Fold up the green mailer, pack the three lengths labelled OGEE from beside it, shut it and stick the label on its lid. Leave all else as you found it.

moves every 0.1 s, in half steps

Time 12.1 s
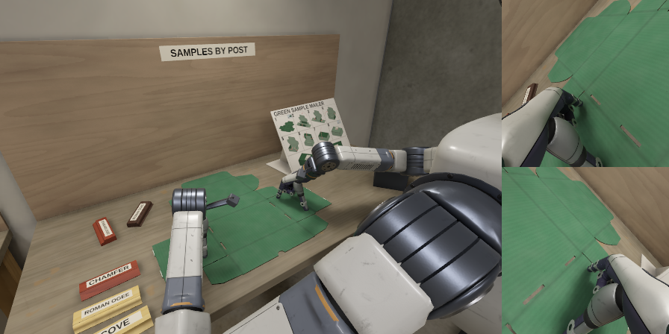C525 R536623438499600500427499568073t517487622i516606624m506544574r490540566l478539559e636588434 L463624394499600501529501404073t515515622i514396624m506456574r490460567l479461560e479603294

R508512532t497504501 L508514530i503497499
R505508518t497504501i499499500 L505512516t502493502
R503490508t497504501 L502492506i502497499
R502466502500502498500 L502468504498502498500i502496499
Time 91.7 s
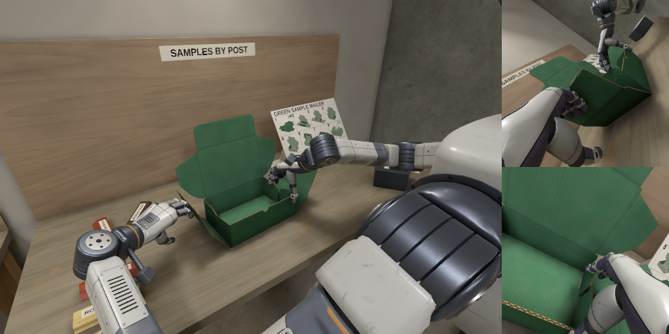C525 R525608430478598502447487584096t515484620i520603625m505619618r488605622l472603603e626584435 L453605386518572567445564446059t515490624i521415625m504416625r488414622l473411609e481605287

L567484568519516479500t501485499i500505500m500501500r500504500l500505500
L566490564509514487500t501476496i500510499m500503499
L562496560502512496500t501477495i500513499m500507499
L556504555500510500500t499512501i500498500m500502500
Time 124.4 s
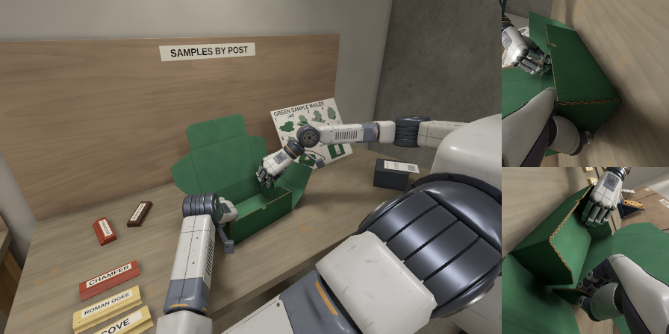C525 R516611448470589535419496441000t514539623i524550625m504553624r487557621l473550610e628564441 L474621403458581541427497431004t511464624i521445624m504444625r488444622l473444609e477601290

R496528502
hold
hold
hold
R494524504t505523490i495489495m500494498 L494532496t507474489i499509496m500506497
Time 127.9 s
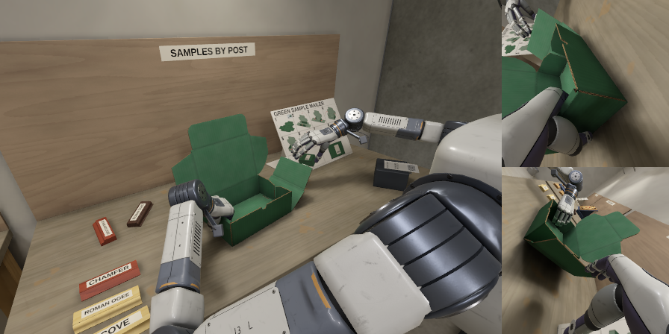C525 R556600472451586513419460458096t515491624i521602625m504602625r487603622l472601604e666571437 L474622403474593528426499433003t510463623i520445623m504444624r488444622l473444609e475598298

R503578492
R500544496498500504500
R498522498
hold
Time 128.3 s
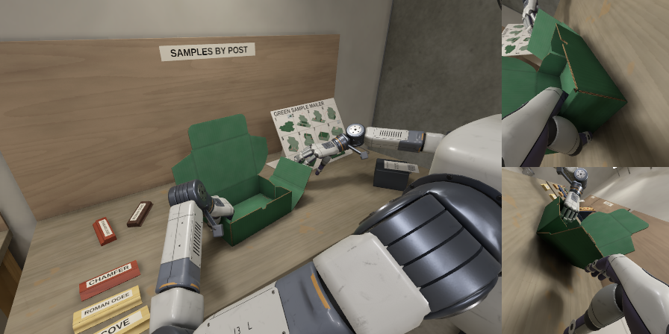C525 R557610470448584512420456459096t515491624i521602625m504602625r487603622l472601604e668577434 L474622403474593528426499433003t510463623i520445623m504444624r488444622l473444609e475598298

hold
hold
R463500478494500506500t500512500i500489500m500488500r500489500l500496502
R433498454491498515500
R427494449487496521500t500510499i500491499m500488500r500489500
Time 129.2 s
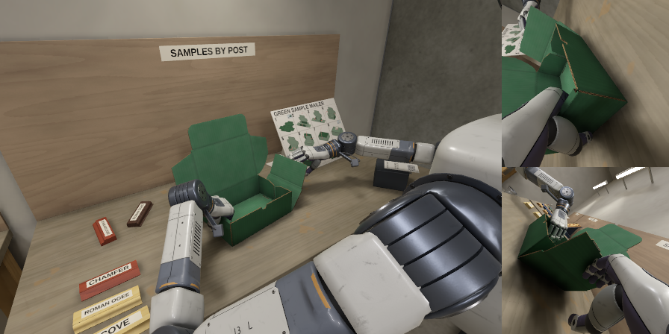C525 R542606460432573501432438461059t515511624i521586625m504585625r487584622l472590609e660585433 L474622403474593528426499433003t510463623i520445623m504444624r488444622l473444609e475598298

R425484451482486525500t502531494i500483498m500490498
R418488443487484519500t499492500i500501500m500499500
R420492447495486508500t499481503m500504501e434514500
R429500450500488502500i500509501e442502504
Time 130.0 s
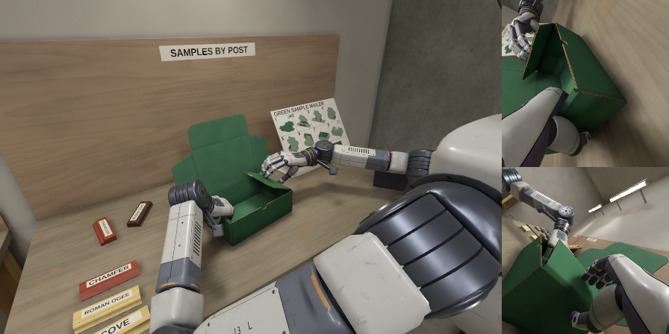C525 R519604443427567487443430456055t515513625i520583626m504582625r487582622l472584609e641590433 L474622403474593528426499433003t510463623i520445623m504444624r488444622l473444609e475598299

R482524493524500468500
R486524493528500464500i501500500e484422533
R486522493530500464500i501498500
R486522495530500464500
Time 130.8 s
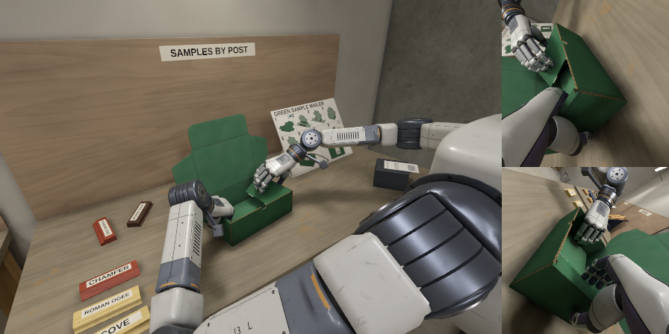C525 R515612440463592516422479441055t515512625i522582625m504582625r487582622l472584609e630564441 L474622403474593528426499433003t510463623i520445623m504444624r488444622l473444609e475598299

R490524497526500466500m500499500e444438498
R492518501519500477500
hold
hold
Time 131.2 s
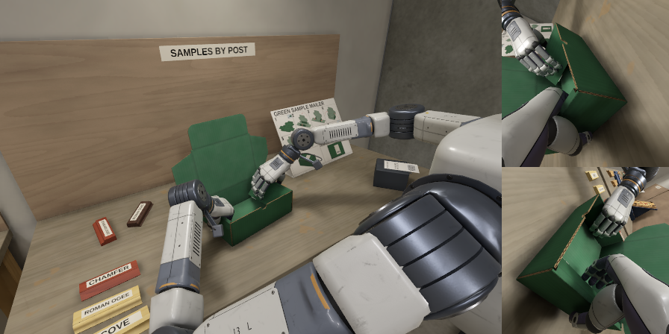C525 R515615440478594527421499439054t515512625i521581625m504581625r487582622l472584609e622556441 L474622403474592528425499433003t510463623i520445623m504444624r488444622l473444609e475598299

hold
R498514504t500505500m500495500r500495500l500494500
R498524504i499500500
R500528506502500498500m500495500r500495500l500494500
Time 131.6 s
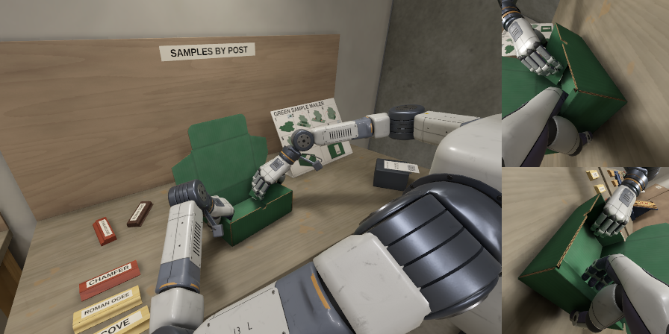C525 R515616440478594527421499439049t515515625i521581625m504578625r487578622l472579609e623557441 L474622403474592528425499433003t510463623i520445623m504444624r488444622l473444609e475598299

R500524506502500496500t500499500m501500500r500496500
R500518506504500494500t500506499i500496500m500499500
R500514506m500499500
R500510506t500507499i500495500m500497500r500498499l500499500
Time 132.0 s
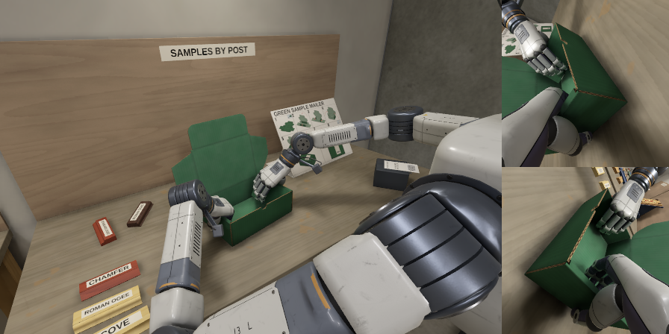C525 R516619441480594529421502439044t515520624i521580625m504577625r487574622l472577609e622557441 L474622403474593528425499433003t510463623i520445623m504444624r488444622l473444609e475598299

R502506506i500495500m500496500r500497499l500497500
R502504506t501506499i500495499
R503502508t501507499i500494499m500495499r500498500l500497500
R503502508498500502500t501507499i500494499m500495499r500498500
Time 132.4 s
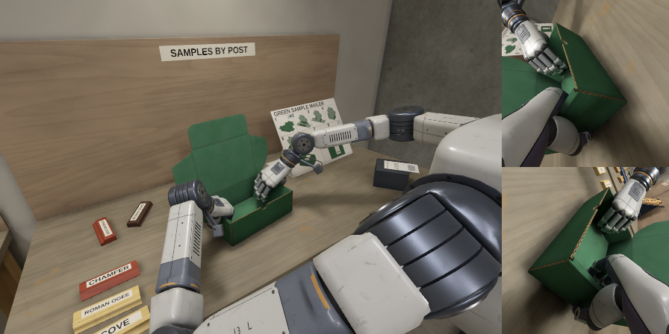C525 R517620442481594529421502439035t515524623i520576625m504574625r487571621l472573609e623558441 L474622403474593528425499433003t510463623i520445623m504444624r488444622l473444609e475598299

R503500508496500504500t501507499i500494500m500495499r500498500l500498500
R502500506496500504500t500507499i500494499m500495499r500498500l500498500
R503500508496500502500t500508498i500493499m500494499r500497500l500497500
R503500508496500502500t501509498i500493499m500494499r500497500l500497500
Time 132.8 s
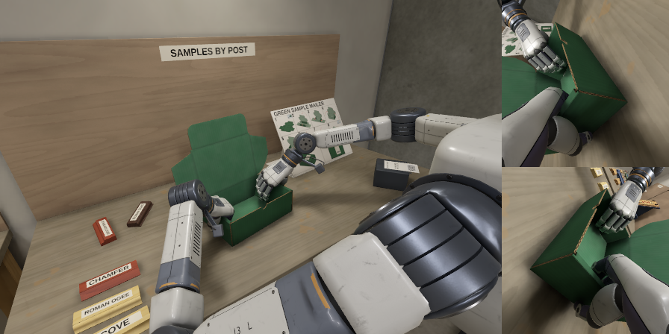C525 R518619442478594527421499439026t515530623i521571625m504570625r487569621l472571609e625559441 L474622403474593528425499433003t510463623i520445623m504444624r488444622l473444609e475598298

R503502508496500502500t501509498i500493499m501494499
R503502508498500502500t501510498i500492499m501493499l501498500
R505502508498500502500t501511497i500491498m500492498r500497499l501498500
R505502510t501512497i500489498m500491497l500498500
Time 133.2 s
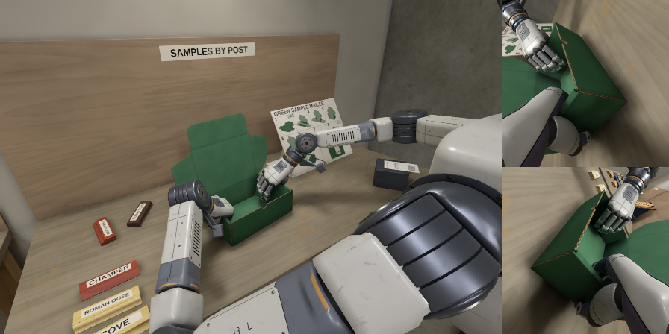C525 R518619443476594526421497439023t515532623i521570625m504570626r487568621l473568609e626560441 L474622403474593528425499433003t510463623i520445623m504444624r488444622l473444609e475598299

R505502510t501513496i500488497m500490497l500498500
Rt502514496i500487497m501489497
R503502510500502500500t502514496
Rt502515495i499486497m500489496r501496499
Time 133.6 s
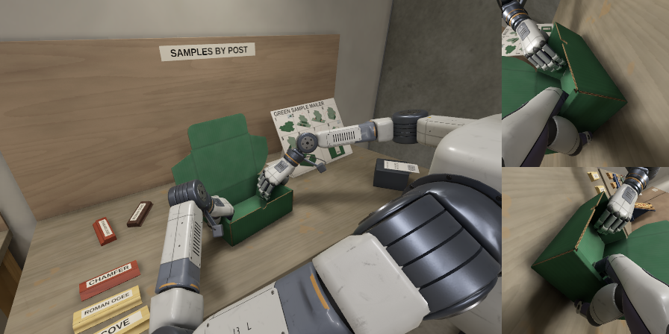C525 R518619443476594525421496439022t516533623i521570625m504569626r487568621l473566609e627560441 L474622403474593528425499433003t510463623i520445623m504444624r488444622l473444609e475598299

Rt501516494i499486496m500488496
Rt501518494i499485496m500487496l500498500
Rt502518493r500496499
Rt502519493i500486496m500488496l500498500
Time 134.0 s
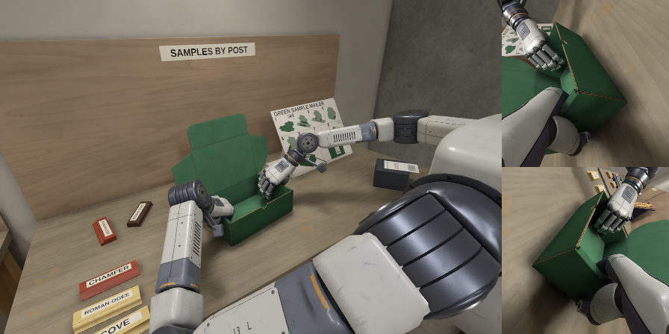C525 R519619443476594525421496439015t515536622i521565625m504565625r488565621l472564609e627561441 L474622403474593528425499433003t510463623i520445623m504444624r488444622l473444609e475598299

R498500506t502520492i500487496r500497499l500498500
R498498506m501489496r500497500
R498498504i499488496r500497500l500498500
hold
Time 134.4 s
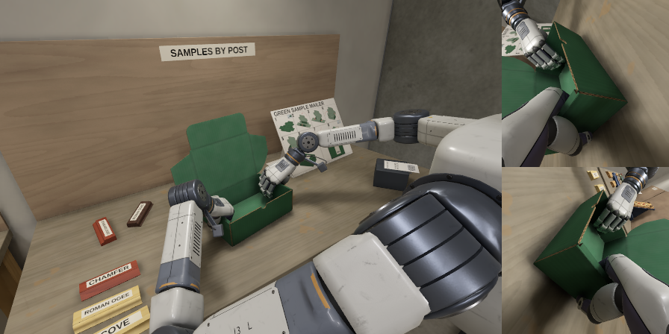C525 R519619444476594526421496439006t516540621i521560623m504561624r488563621l472563609e628560442 L474622403474593528425499433004t510464623i520445623m504444624r488444622l473444609e475598299

Rm500491497r500496499l501498500
Rt502517493i500492498r500499500l501497499
Rr500499500
Rt502519493m500492497r500499500
Ri500492497m500491496r500498500
R496510502506500506500t502517494m500491497l500499500
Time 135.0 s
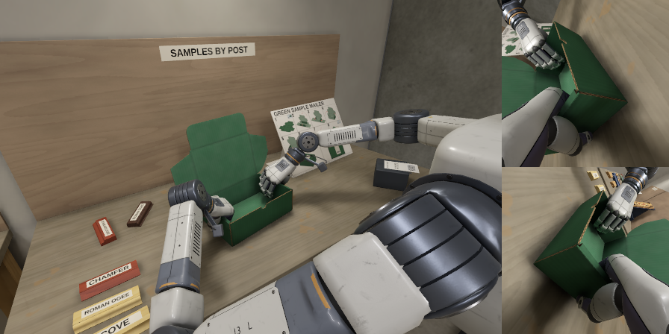C525 R519618444476594525421496439004t515540622i521558624m504559624r487561621l473562609e628560442 L474622403474593528426499433004t510464623i520445623m504444624r488444622l473444609e475598299

R498520500519502515500t502516494i499493498m501492497e520490505
R500526498531502522500t501515494i499494498r500498499e526486506
R500524498536502524500e522492505
R500528498529500518500t501514495i500495499e514508501
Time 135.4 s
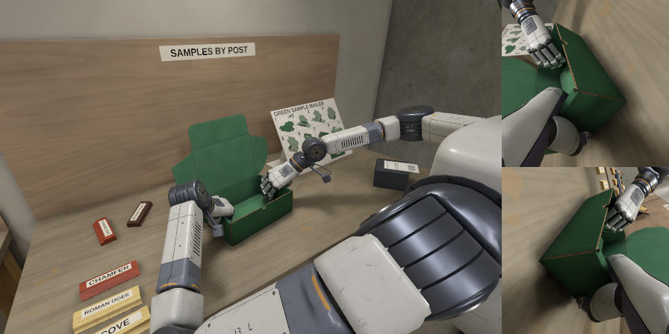C525 R519620444466585541421498439004t515539622i520558624m504559625r487561621l472561609e632558442 L474622403474592528426499433003t509463623i520445623m504444624r488444622l472444609e475599299

R500530500517500509500t502513495e508512499
R500536502508500501500i500496499
R500542504t502516493i500494497m500496498
R500546506
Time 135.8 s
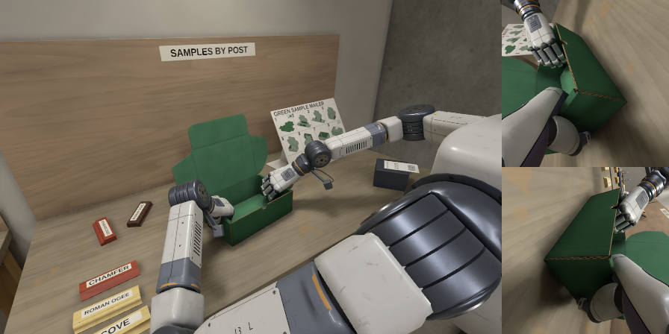C525 R519621443463581547420499440005t514538623i521557624m505558625r487560620l473561609e632558442 L474622403474592528425499433003t509463623i520445623m504444624r488444622l472444609e475598299

R502548506i500495498
R502552506t504516494r500500501
R503554508
R503556508
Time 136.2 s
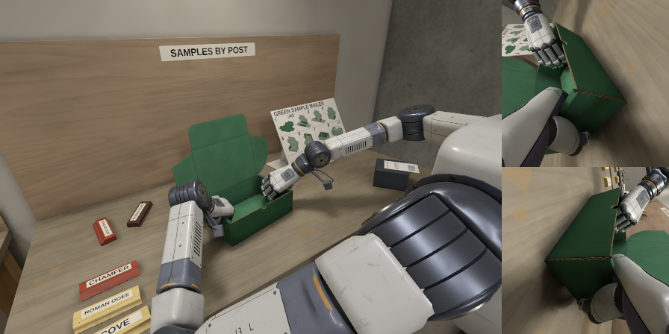C525 R519621443464581546420498440005t513538622i521557623m504558624r487560621l473561609e632558442 L474622403474592528426499433003t509463623i520445623m504444624r488444622l472444609e475598299

Rr500498500
hold
hold
Rr501498499 L498522500506500506500t508474489i500509496
L498522500519500517500t508478492i500507498m500505499r500504498
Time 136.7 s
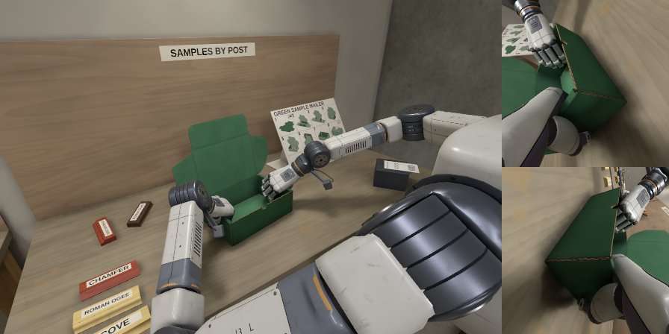C525 R519621443464582546420499440005t512537622i521557623m504558624r487559621l473561609e631558442 L474622403473592529426499433004t509463623i520445623m504444624r488444622l472444609e475599298

L500522500528500524500t508480493i500505498m500504499
L500526500528500524500t507482494i500504499
Rt505517494 L498532500517500517500t506483494m500504498r501503499
L496544500509502509500t505483494i500503499m500503499
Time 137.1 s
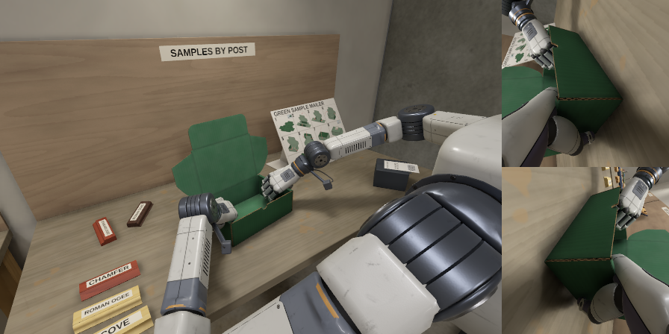C525 R519621443464581546420499440005t512537622i521557623m504558624r488559621l473561609e631558442 L474622403461582543426500432005t513465624i520445624m504445625r487444622l472444609e477600290

Rr500499500 L496552502e519520483
L496558500t503484495m501502499
L496558502r500502499
Rr500498499 Li500502499
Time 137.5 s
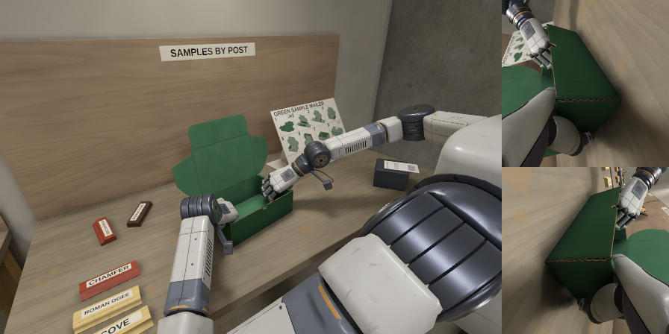C525 R519621443464581546420499440005t512538622i521557623m504558624r488559621l473561609e631558442 L474622402460582542427499432005t512465624i520446624m504445625r488444622l472444609e478601291

L494556502m500502499
Lt505484495
hold
R501548510t505519492i500494498m500496498 L494550500t505478492i500505498m500504498r500503499
R499540512t505520492m500495498 L496538498t506474490i500507498
R497528512 L496524498m500505498
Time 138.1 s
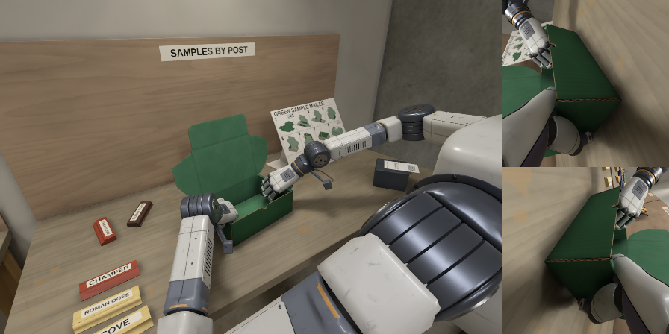C525 R519621443465582546420499440005t512538622i521557623m504558624r488559621l473561609e631558442 L474622402460582541427498432004t512464624i520445624m504445624r487444622l472444609e478601291

R495518512 L498512496i500508497
R495514508 L496506496508506503500
R492514505506502506500t505520492 L488506499510510503500t506474489
R490514497504508504500 L478506501510514501500t505474489
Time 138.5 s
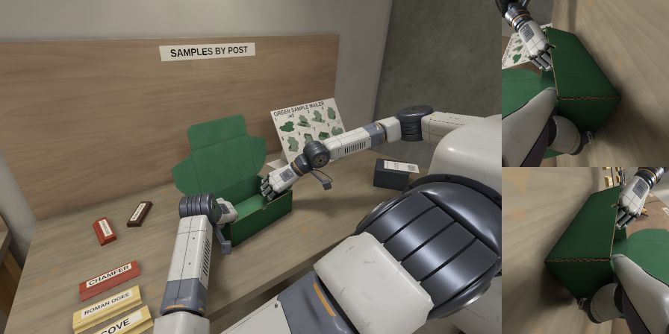C525 R518621443464581547420499440005t513538622i521557624m504558625r488560621l473561609e632558442 L474622402460581542425498434004t514465624i520446624m504445625r487445622l472445609e477600289

R487516491504512504500 L466508504508516501500
R483516485504516502500 L460508505508520499500t503474489
R483516483504516502500 L458508507506522500500
R485516485504516502500 L462508506508520499500
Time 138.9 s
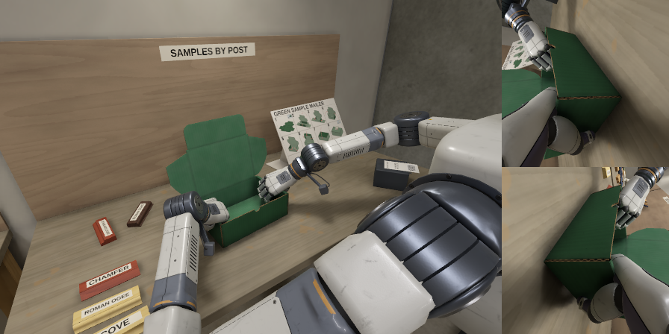C525 R516621440469581550415500448005t513538622i521557624m504559625r488560621l473561609e629562442 L467622403464581546419498441004t514465624i521446624m504445625r487445622l472445609e475598291

R487516489504514502500 L468510508508518497500
R490516493504510502500 L476512506500514494500t502474489
L482516507487510485500
L487520509476506477500
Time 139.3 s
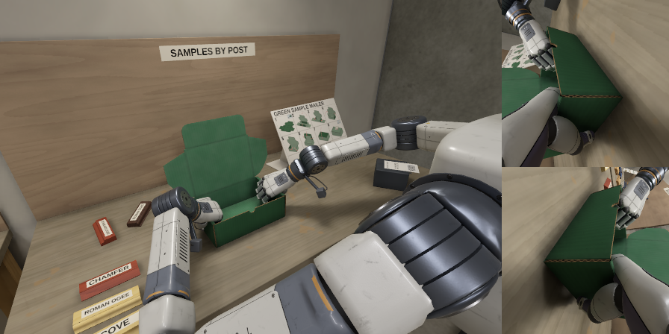C525 R515621438472581552412500453005t513538623i521557624m504558625r488560621l473561609e627565441 L464622404470585543416498446004t513464624i520445624m504445624r487445622l472445609e474597295

L491524511470504474500
L491526509473502480500
L492528507481502487500t503476490l501501500
Lt505475490l500501500
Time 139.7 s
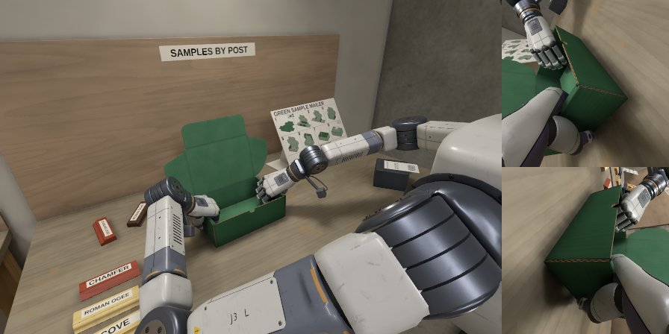C525 R515621438472581552412499453005t513538623i521557624m504559625r488560621l473561609e627566441 L464622404480593532415500447004t513463624i520445624m504444625r487444622l473444609e472595304

L496528504496500496500
hold
R496514504t502515494i499495498m500496498r500498499
R496512504t501505498i500498499m500498499r500499500
R496508504t500499500i500501500m500501500r500501500l500501500
R496504504t500497500i500503500m500503500r500503500l500504500
R498500506t500496500i500505500m500505500r500506500l500506500
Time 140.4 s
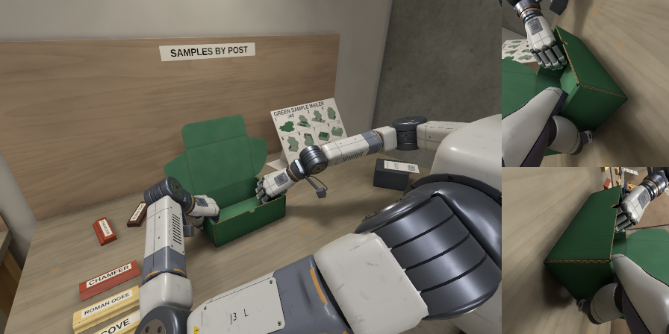C525 R515621438472580552412500453009t513535623i521559624m504560625r488561621l473562609e627566441 L464622404480593532415500447004t513463624i520445624m504444624r487444622l472444609e472595304

R498498506502500502500t501481501i500518501m500513500r500512500l500512501
R498490506t502474501i500522502m500518501r500517501l498520501
R496458504492502503500t502480501i500518501l500518500e504472506
R498424504484504503500m500512500r500512500e509448509
